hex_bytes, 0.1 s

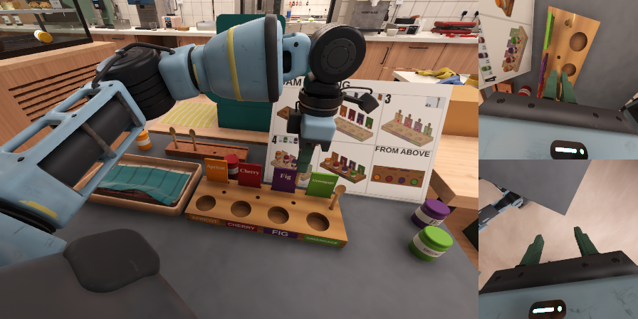R 386 250 -141, 1 100 1, 90 -1 43, 60. L 131 262 319, -1 100 0, -20 0 -98, 8. Base. Head 40 38. Camera 415, 0 62 79, 100 0 0

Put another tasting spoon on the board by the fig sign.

80080080080080080074680E7FC89B800800800F3A800800800800800
